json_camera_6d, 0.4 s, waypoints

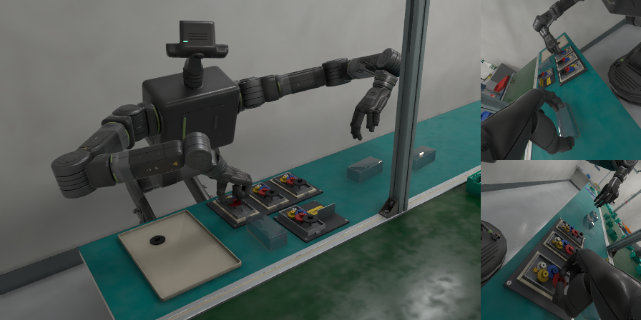R -13 119 1228, 6 90 43, 84 -28 46, 3, tips 17 33 106, 19 57 108, 7 45 63, -10 42 57, -22 42 51. L 384 -88 1383, 6 90 43, 74 -33 59, 59, tips 15 -10 125, 24 -84 125, 6 -84 125, -10 -40 66, -21 -39 60. Base. Camera 661, -7 -90 -43
{"right": {"position": [-0.013, 0.119, 1.228], "rotation": [-0.538, -0.330, 0.776, 0.841, -0.278, 0.465], "gripper": 0.003, "thumb": [0.017, 0.033, 0.106], "index": [0.019, 0.057, 0.108], "middle": [0.007, 0.045, 0.063], "ring": [-0.010, 0.042, 0.057], "little": [-0.022, 0.042, 0.051]}, "left": {"position": [0.384, -0.088, 1.383], "rotation": [-0.670, -0.279, 0.688, 0.740, -0.330, 0.586], "gripper": 0.059, "thumb": [0.015, -0.010, 0.125], "index": [0.024, -0.084, 0.125], "middle": [0.006, -0.084, 0.125], "ring": [-0.010, -0.040, 0.066], "little": [-0.021, -0.039, 0.060]}, "base": [0.000, 0.000, 0.000]}

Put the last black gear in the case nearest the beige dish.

{"right": {"position": [-0.013, 0.119, 1.228], "rotation": [-0.538, -0.330, 0.776, 0.841, -0.278, 0.465], "gripper": 0.007, "thumb": [0.017, 0.031, 0.106], "index": [0.018, 0.062, 0.108], "middle": [0.007, 0.044, 0.069], "ring": [-0.010, 0.041, 0.061], "little": [-0.021, 0.040, 0.056]}, "left": {"position": [0.385, -0.088, 1.382], "rotation": [-0.670, -0.279, 0.688, 0.740, -0.330, 0.586], "gripper": 0.060, "thumb": [0.015, -0.009, 0.125], "index": [0.024, -0.084, 0.125], "middle": [0.006, -0.084, 0.125], "ring": [-0.010, -0.040, 0.066], "little": [-0.021, -0.039, 0.060]}, "base": [0.000, 0.000, 0.000]}
